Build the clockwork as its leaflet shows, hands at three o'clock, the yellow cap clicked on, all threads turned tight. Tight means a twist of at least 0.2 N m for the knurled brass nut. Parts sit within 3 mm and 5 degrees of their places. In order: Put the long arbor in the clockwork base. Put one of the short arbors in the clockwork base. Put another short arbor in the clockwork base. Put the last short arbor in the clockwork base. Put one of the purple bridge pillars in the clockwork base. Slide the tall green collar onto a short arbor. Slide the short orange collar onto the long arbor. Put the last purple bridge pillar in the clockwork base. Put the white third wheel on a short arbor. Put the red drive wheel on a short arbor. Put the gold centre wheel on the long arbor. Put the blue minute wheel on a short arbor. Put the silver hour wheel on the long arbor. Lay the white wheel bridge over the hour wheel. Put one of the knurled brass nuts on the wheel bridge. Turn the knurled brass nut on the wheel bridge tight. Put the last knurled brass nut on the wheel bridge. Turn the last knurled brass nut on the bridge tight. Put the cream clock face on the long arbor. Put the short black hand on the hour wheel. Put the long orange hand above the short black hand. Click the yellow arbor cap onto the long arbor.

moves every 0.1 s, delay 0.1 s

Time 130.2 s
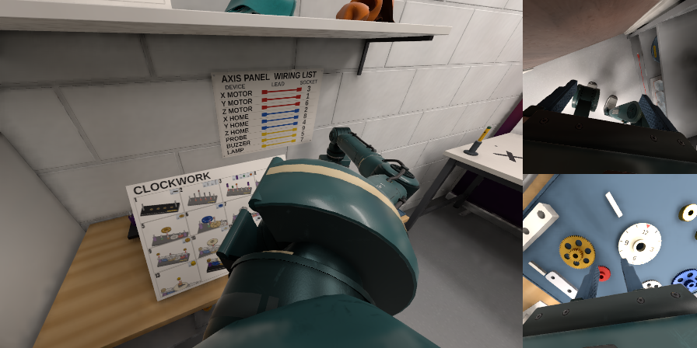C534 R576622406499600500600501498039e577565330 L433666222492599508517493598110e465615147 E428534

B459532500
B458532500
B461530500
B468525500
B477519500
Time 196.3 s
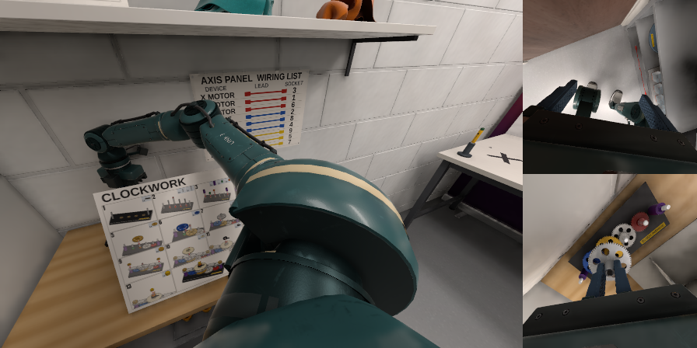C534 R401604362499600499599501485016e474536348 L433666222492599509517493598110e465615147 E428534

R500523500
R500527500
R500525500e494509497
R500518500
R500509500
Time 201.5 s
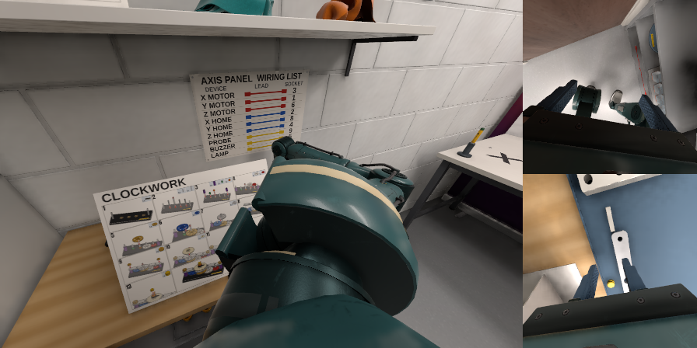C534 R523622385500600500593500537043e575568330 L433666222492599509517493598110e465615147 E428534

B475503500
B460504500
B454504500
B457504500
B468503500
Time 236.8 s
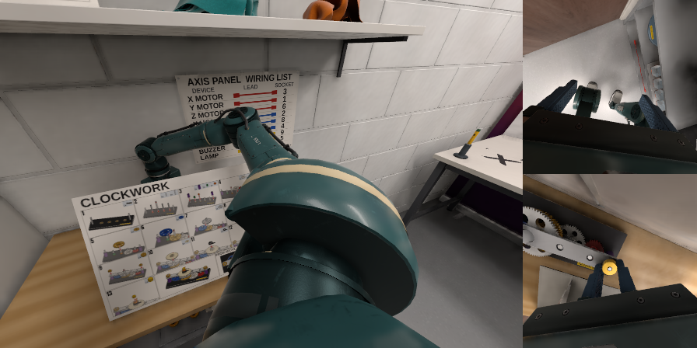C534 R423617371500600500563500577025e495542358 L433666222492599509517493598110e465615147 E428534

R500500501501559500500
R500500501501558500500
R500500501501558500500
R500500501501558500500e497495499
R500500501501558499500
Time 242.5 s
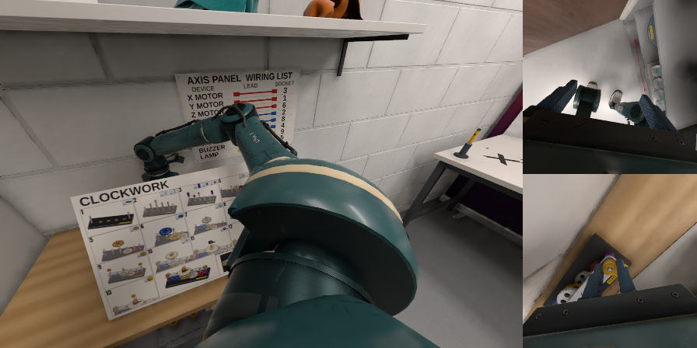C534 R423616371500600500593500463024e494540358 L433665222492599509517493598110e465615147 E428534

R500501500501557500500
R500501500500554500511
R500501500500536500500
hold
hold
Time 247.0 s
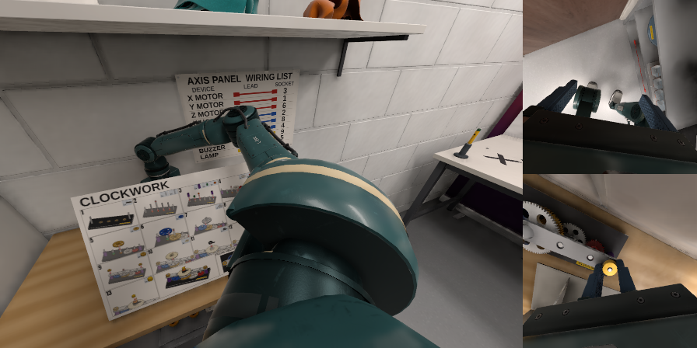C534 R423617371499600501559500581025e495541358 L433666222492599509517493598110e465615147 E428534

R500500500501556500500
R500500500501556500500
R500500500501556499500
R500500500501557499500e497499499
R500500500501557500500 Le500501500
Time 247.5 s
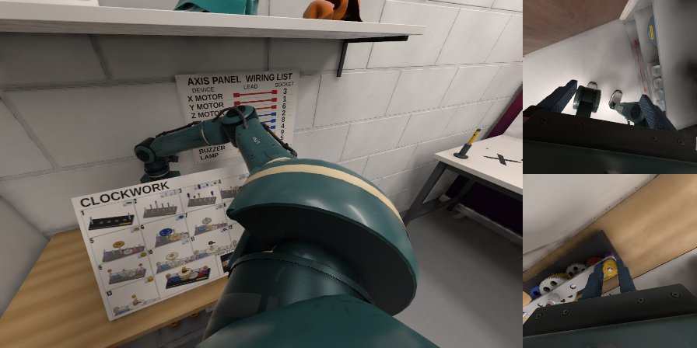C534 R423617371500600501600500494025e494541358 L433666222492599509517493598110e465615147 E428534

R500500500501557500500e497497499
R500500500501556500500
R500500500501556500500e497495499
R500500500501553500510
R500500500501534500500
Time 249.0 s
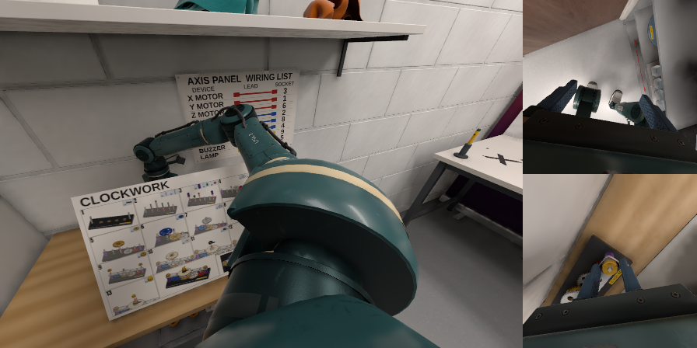C534 R423617371501600501597499474035e493540358 L433666222492599509517493598110e465615147 E428534

R500500500500443500500
R499500499500443500500
R500500500499444500500
R500500500499443499500e501500500
R500500500499443500500
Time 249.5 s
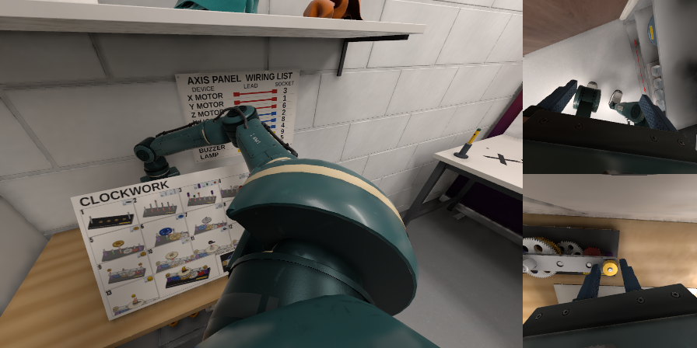C534 R423617372500600501573500568035e494541358 L433666222492599509517493598110e465615147 E428534

R499500499499443500500
R500501500500444500500
R500500500500444500500e501500500
R500500500499443500500
R500500500499443500500
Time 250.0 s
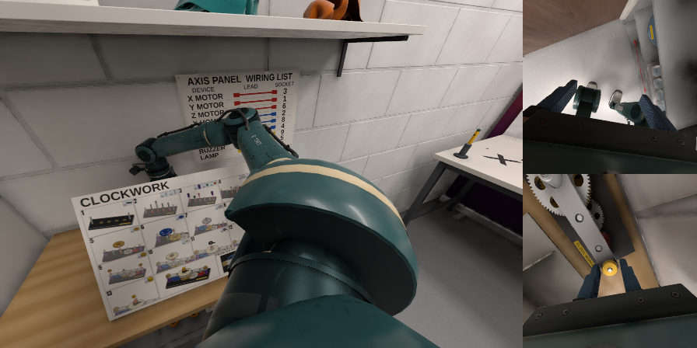C534 R423617371499600500480499598035e495542359 L433666222492599509517493598110e465615147 E428534

R501500500500447500500e500502501
R500500500500466500500
R499500500500486500500
hold
hold
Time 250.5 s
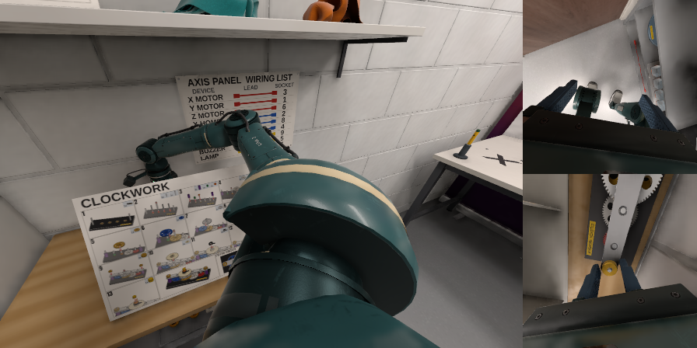C534 R423618371499600500427499569035e495544359 L433667222492599509517493598110e465615147 E428534

hold
R501499500500500500465
hold
R500500500
hold
R499500500500504500500
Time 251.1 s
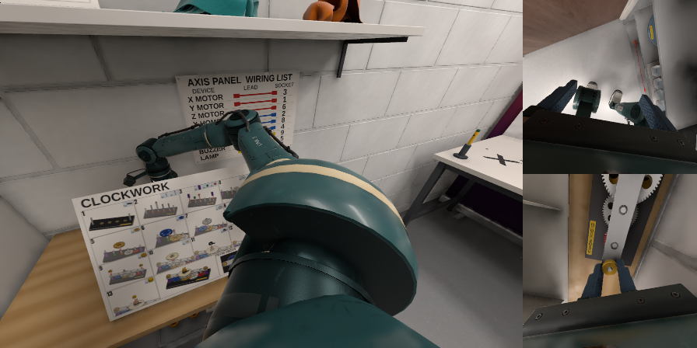C534 R423618371499600500427499569025e495544359 L433667222492599509517493598110e465615147 E428534

R499500500500523500500
R499501500501543500500e499498499
R500501500501554500500
R500501501501556500500
R500501501501557500500e498497499
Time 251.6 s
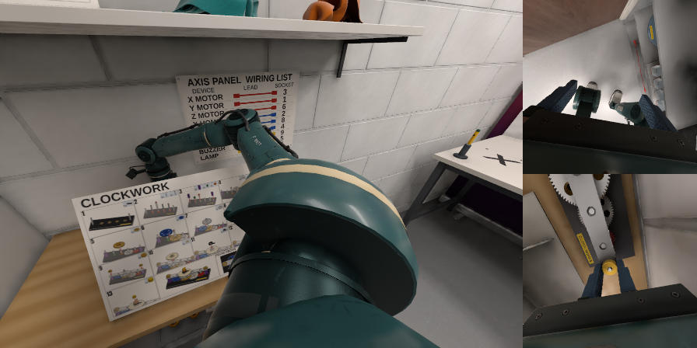C534 R423618371499600500479500598025e495543359 L433667222492599509517493598110e465615147 E428534

R500501501501556500500
R500501501501557500500
R500501501501556500500e499497499
R500501501502556499500
R500501501502556499500
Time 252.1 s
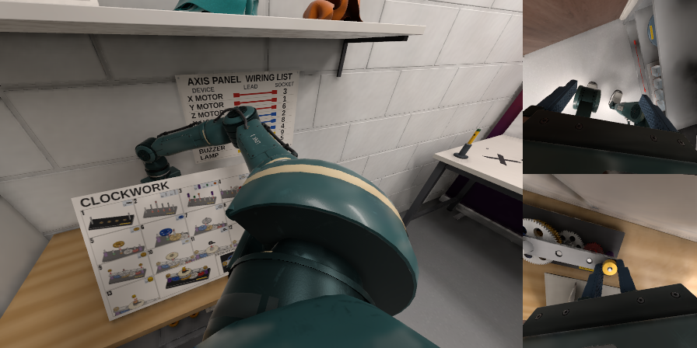C534 R423617371499600500572500570025e494541358 L433666222492599509517493598110e465614147 E428534

R500501500501556500500
R500501500501557500500e498496499
R500501500501557499500
R500501500501557499500
R500501500501556499500
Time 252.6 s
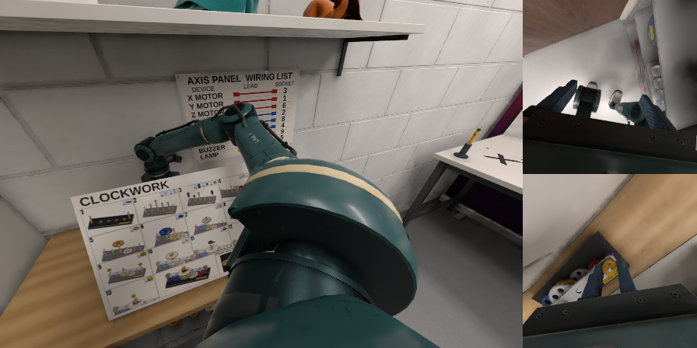C534 R423617371500600500597500476025e494540358 L433666222492599509517493598110e465615147 E428534

R500501500501556500500e498496499
R500501500501556500500
R500501500501553500510
R500501500500534500500
R500500500500514500500
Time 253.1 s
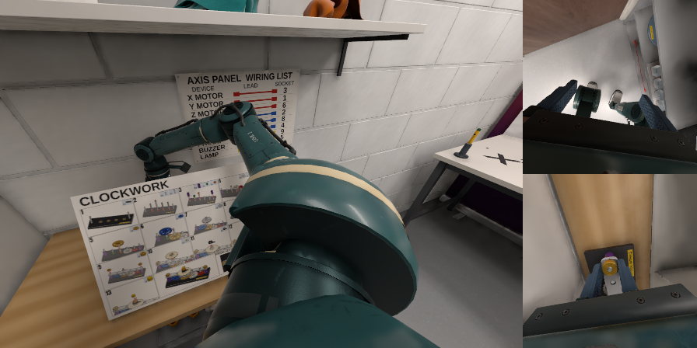C534 R423617371501600499537499407033e493539358 L433665222492599509517493598110e465615147 E428534

hold
R500499500500496500500
R500500501500477500500
R500500501500457500500
R500500500500446500500e500499500
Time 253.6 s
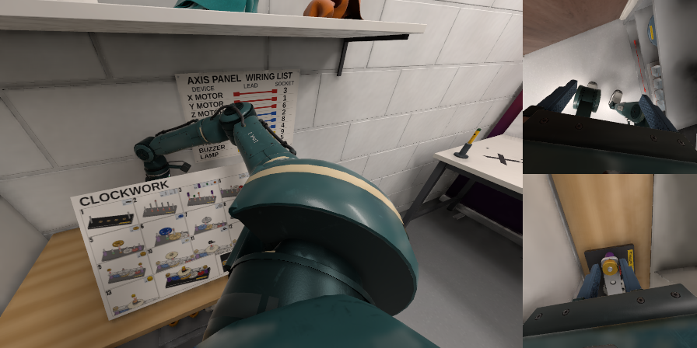C534 R423617372501600500551499414035e493539358 L433665222492599509517493598110e465615147 E428534

R500500500499443500500
R499500500499443500500
R500501500499443500500
R500500500499443500500e501499500
R500500500500444500500
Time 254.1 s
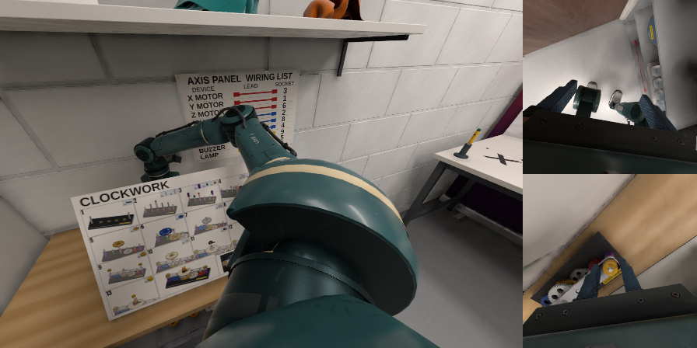C534 R423617371501600500600499497035e494541358 L433666222492599509517493598110e465615147 E428534

R499500500500443500500
R500500500499443500500
R500500500499444500500
R500500500499444500500e502500500
R500500500500444500500
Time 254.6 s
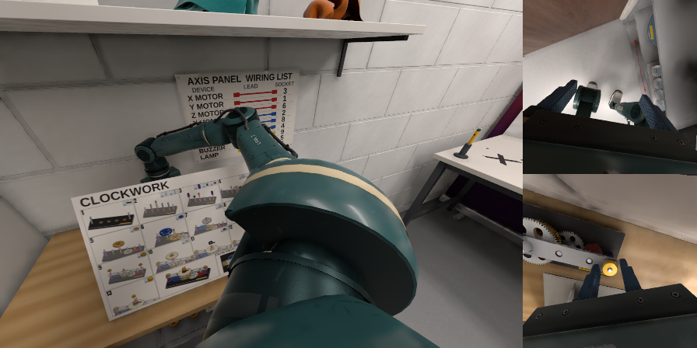C534 R423617371499600501556500583035e495542358 L433666222492599509517493598110e465615147 E428534

R500500500500443500500
R500500500500443500500e501499500
R500501500500443499500
R499499499499443500500
R500500499499447500500
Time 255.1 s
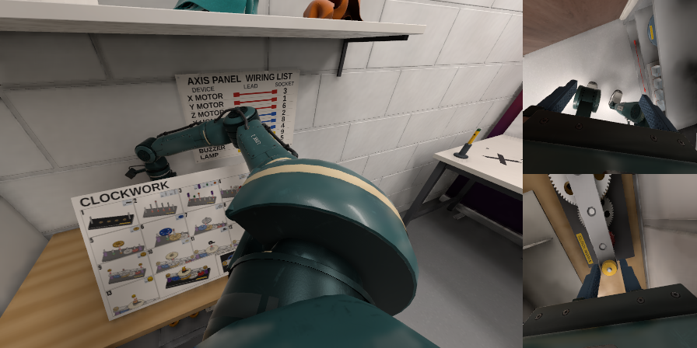C534 R423617371499600501458499591035e495542358 L433666222492599509517493598110e465615147 E428534

R501500501500466500500
hold
hold
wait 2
R500500500500500500465
hold
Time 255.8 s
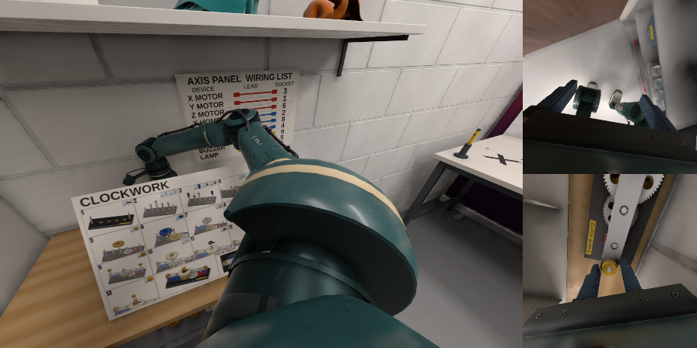C534 R423617372499600500426499567035e495543359 L433666222492599509517493598110e465615147 E428534

hold
hold
hold
hold
R499500500500504500500
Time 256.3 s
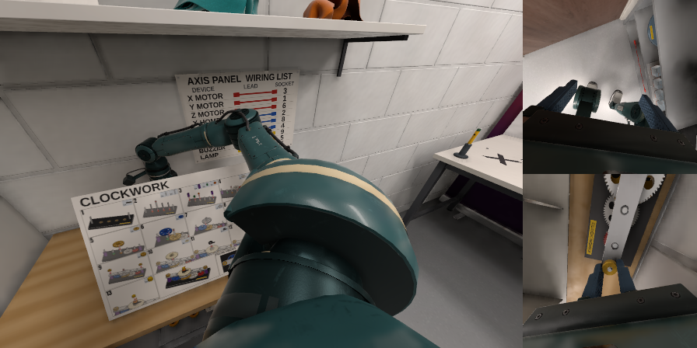C534 R423617371499600500426499567024e495543359 L433666222492599509517493598110e465615147 E428534

R499500500500523500500e499496499
R499500500500543500500
R499500500501554500500
R499500500501557500500
R499500500501558501500e499498500
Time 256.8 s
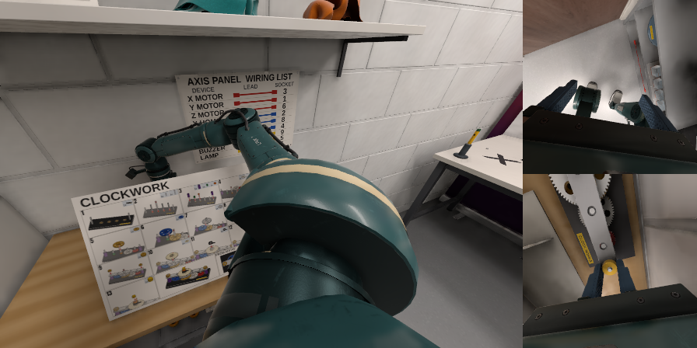C534 R423617371500600500478500598024e495543358 L433666222492599509517493598110e465615147 E428534

R499500500501558501500
R500500501501558501500
R500500501501557500500e498497499
R500500501501558500500
R500500500501557500500
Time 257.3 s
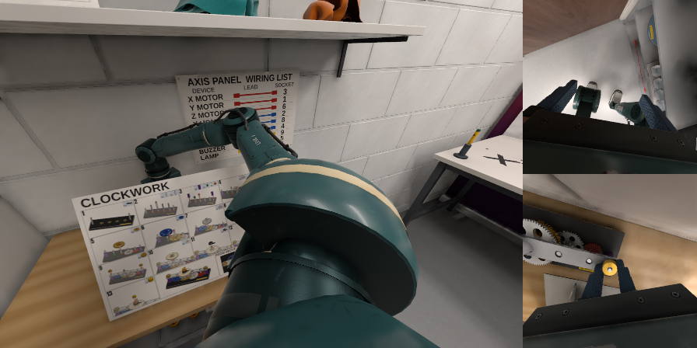C534 R423618371500600500572500569024e495542358 L433666222492599509517493598110e465615147 E428534

R500500500501557500500e498496499
R500501500501558500500
R500501500501557499500
R500501500501558499500
R500501500501558499500e497498499
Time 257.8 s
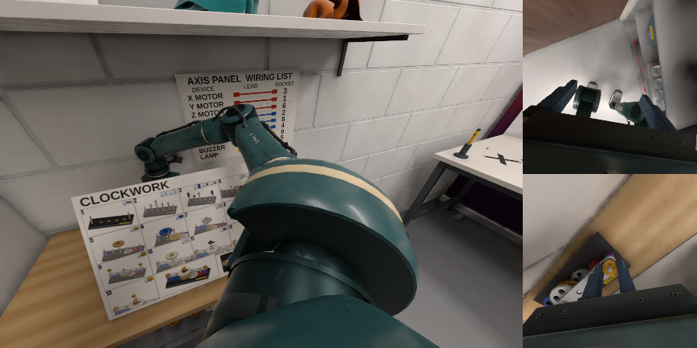C534 R423617371500600500597500474024e494540358 L433666222492599509517493598110e465615147 E428534

R500501500501558500500
R500501500501557500500
R500501500501553500511e498497499
R500500500500535500500
R500500500500514500500
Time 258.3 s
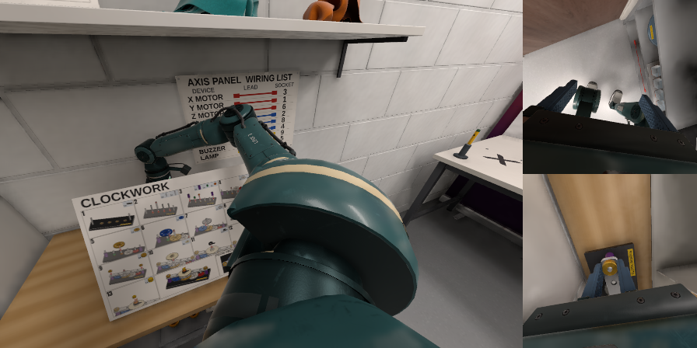C534 R423618371501600500532500405030e493540358 L433667222492599509517493598110e465614147 E428534

hold
R500500500500496500500
R500500500500478500500
R500500501500458500500
R500500500500447500500
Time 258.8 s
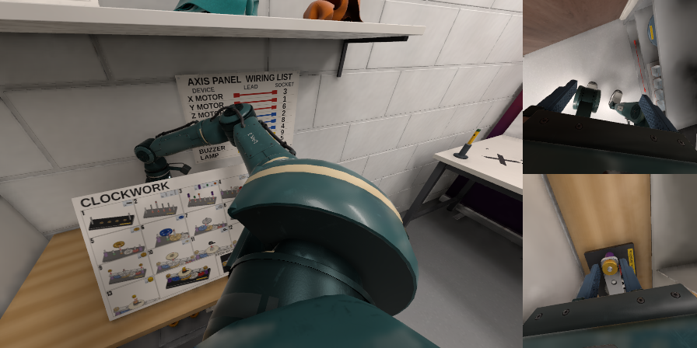C534 R423618371501600500538500408035e493540358 L433666222492599509517493598110e465615147 E428534

R500500500499445500500e500500500
R500501500499445500500
R500500500500445500500
R500500500500444500500
R500500500499444499500e500501500
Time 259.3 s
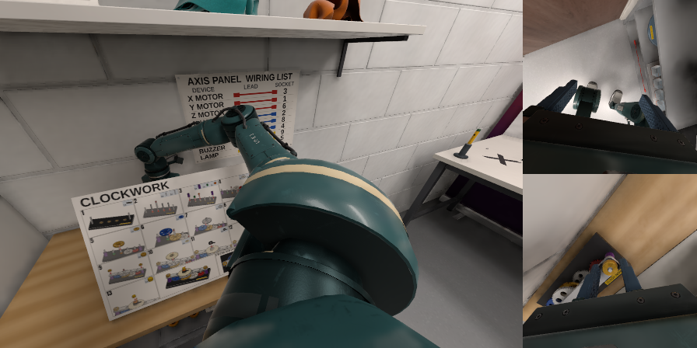C534 R423618371500600501598500479035e494541358 L433666222492599509517493598110e465615147 E428534

R500500500499445499500
R500500500499446500500
R500501500500445500500e502501500
R500500500500444500500
R500500500500445500500
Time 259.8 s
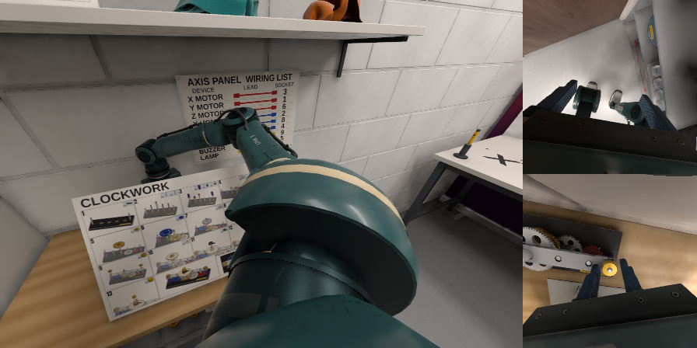C534 R423618371499600501563499577035e494542358 L433666222492599509517493598110e465614147 E428534

R500500500499445500500e500499500
R500500500499445499500
R499499500500444500500
R500500500500444500500
R501501500500448500500
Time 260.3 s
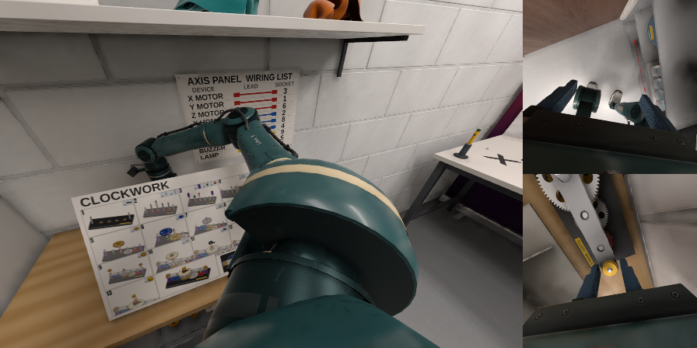C534 R423617371499600500480499598035e495542358 L433666222492599509517493598110e465615147 E428534

R500500500500467500500
hold
R500500500500498500500
hold
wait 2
R500500500499500499465
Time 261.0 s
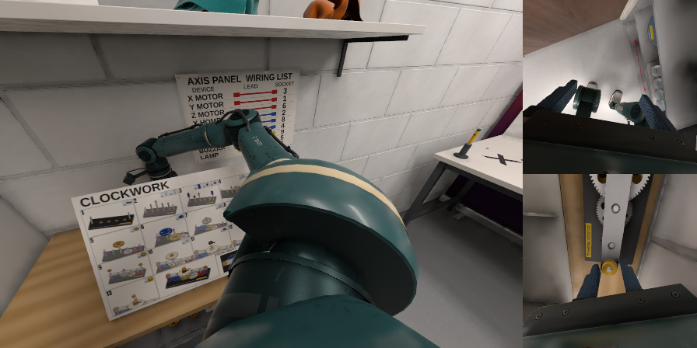C534 R423618371499600500436499576035e496543359 L433666222492599509517493598110e465615147 E428534

hold
R499500500500500500500
hold
R500500500500504501500
R500500500501522500500e500495499
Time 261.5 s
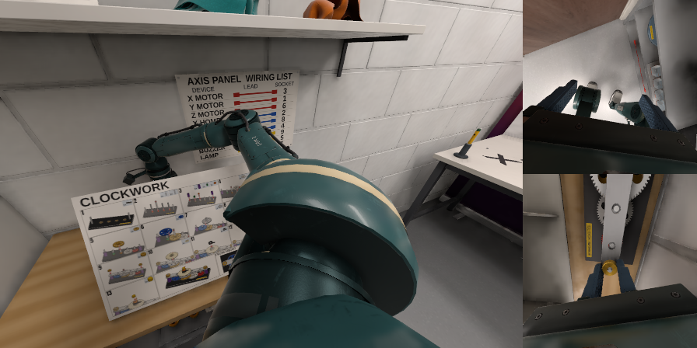C534 R423618371499600499436500577025e495543359 L433666222492599509517493598110e465615147 E428534

R500500500501542500500
R500500501501553500500
R500499501501555501500
R500499501501554501500e500496500
R500499501501554500500
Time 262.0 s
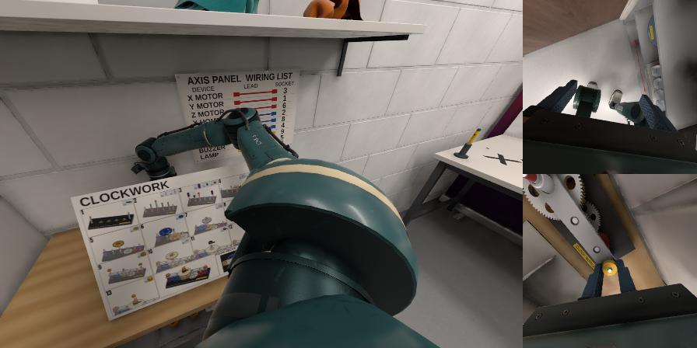C534 R423617371499600500509500600025e495542358 L433666222492599509517493598110e465615147 E428534

R500499501501555500500
R500499501501555500500
R500499501501555500500e499495499
R500500500501556500500
R500500500501556500500
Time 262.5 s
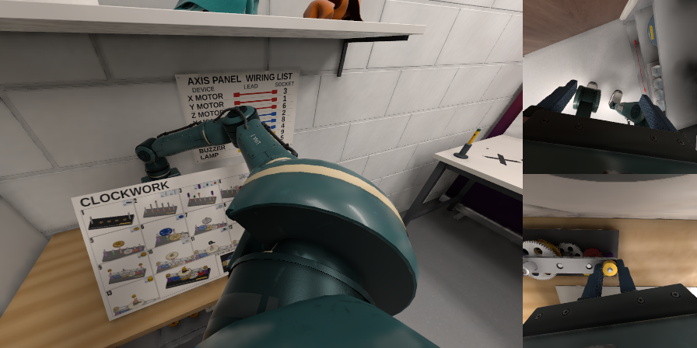C534 R423618372499600501587500550025e495541358 L433666222492599509517493598110e465615147 E428534

R501500500501556500500
R500500500500556500500e498497499
R500500499500555500500
R500500500501556500500
R500500500501555500500
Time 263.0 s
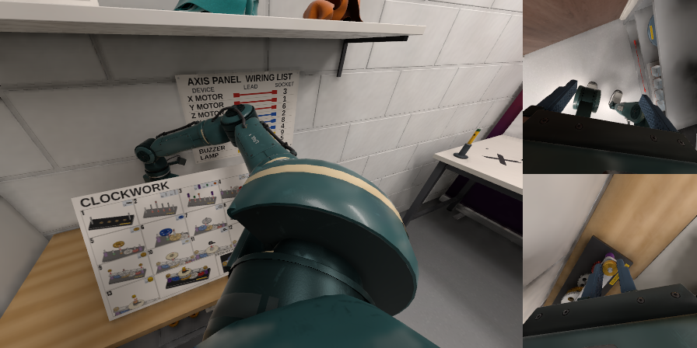C534 R423618372500600501589500455025e494540358 L433666222492599509517493598110e465615147 E428534

R500500500500556500500e498497499
R500500500500553500500
R500500500501534500500
hold
R500500500500504500500
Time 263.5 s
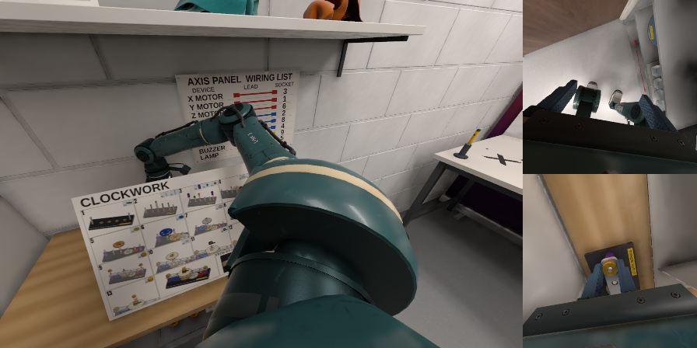C534 R423618371501600501533500405025e493540358 L433666222492599509517493598110e465615147 E428534

hold
hold
R500500500500500500510
hold
hold
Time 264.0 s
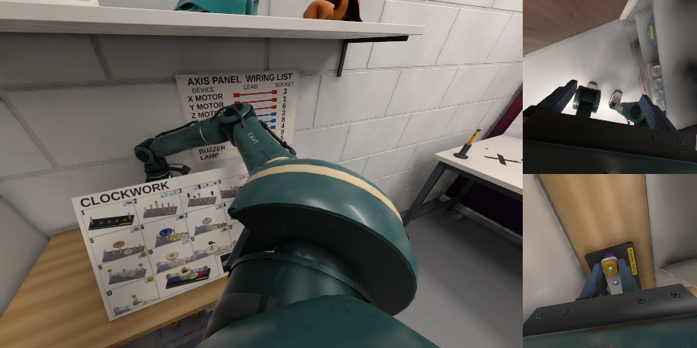C534 R423618371501600500531500405034e493540358 L433666222492599509517493598110e465615147 E428534

hold
R500498500
R500487500
R501475501500499500504
R509470503500494500500
R518473506500488500500
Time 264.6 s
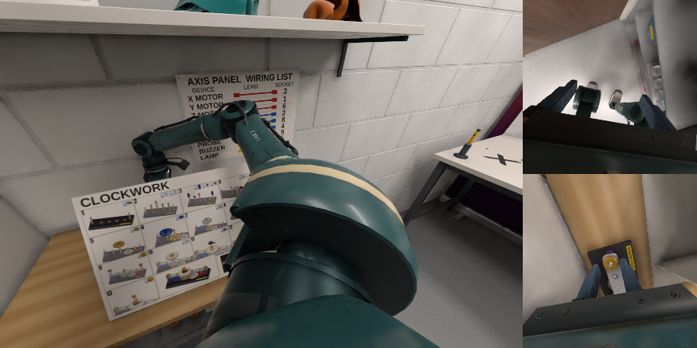C534 R424611372501600500532500405039e494538358 L433666222492599509517493598110e465615147 E428534

R528479510500483500500
R535483512500481500500
R539486513500481500500
R540487514500481499500
R540489514500480499500
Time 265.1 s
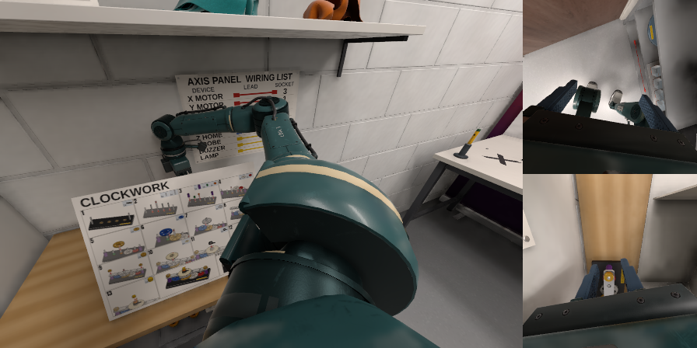C534 R440601377500600502560501420039e511537361 L433666222492599509517493598110e465615147 E428534

R541490513499480499500
R541492513499481500500
R541494513500481500500
R541496513500481499500
R541498513500481499500
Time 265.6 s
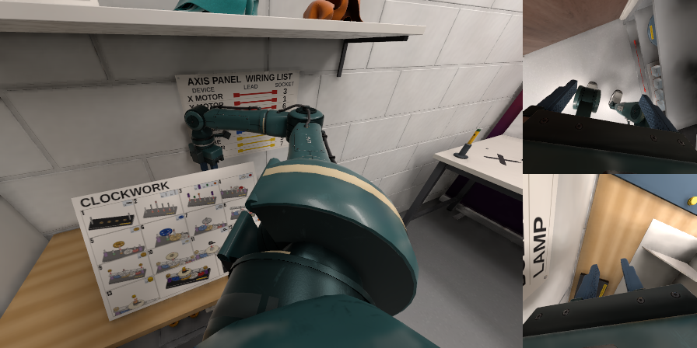C534 R462597384500600502584501446039e532542361 L433666222492599509517493598110e465615147 E428534

R541500513500481499500
R542502513500480499500e530520488
R542504513500480499500
R541506512499481500500
R542507512500481499500
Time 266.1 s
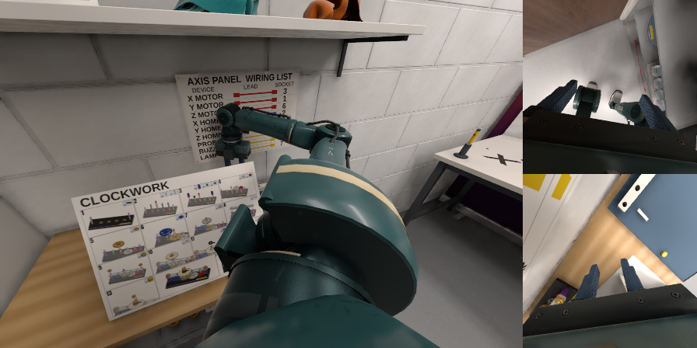C534 R481597390500600502597501474039e548551355 L433666222492599509517493598110e465615147 E428534

R542507511500481499500
R541507511500480499500
R542507511500480500500e521513484
R542508511500481500500e520511484
R541509510500481500500e518508485
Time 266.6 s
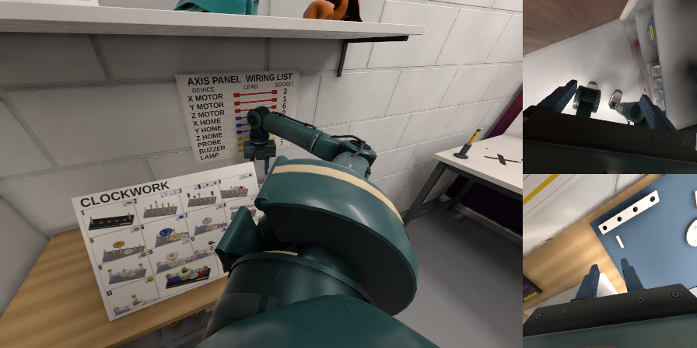C534 R505601397499600502599501513039e561558347 L433666222492599509517493598110e465615147 E428534

R541508510500480499500e516506486
R542508510500480499500e515505486
R542508509500481499500e514505486
R542508508500481500500
R542508508500480500500
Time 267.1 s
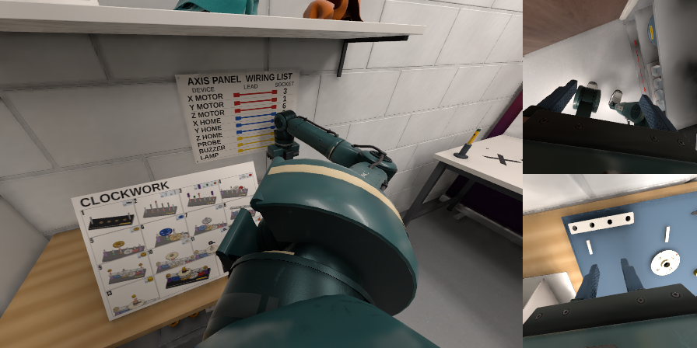C534 R525605401499600502591500543039e569562340 L433666222492599509517493598110e465615147 E428534

R542509508500480499500
R542509508500480499500
R543508507500481499500
R543508505500481500500e508501490
R543508504500480500500e507501491
